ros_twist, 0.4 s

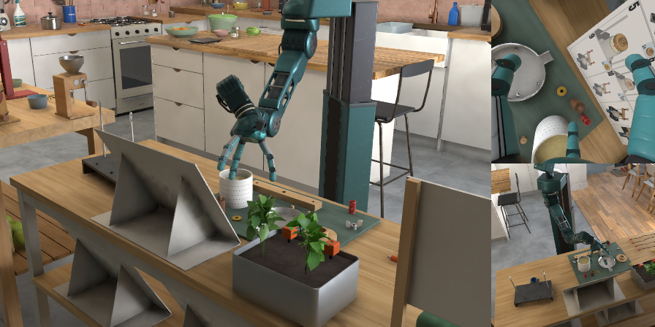R 411 483 161, 27 43 -86, 88 -47 5, 148, tips 0 -84 152, 73 42 152, -73 42 153. Base. Camera 778 1880 713, -24 -91 -34, -97 26 0

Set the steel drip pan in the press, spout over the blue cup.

twist: {linear: {x: -0.127, y: 0.084, z: -0.084}, angular: {x: -0.59, y: 0.27, z: 0.32}}
gripper: {position: 0.148}
thumb: {thumb_x: 0.000, thumb_y: 0.000, thumb_z: 0.000}
index: {index_x: 0.000, index_y: 0.000, index_z: 0.000}
middle: {middle_x: 0.000, middle_y: 0.000, middle_z: 0.000}
cmd_vel: {linear: {x: 0.000, y: 0.000}, angular: {z: 0.000}}
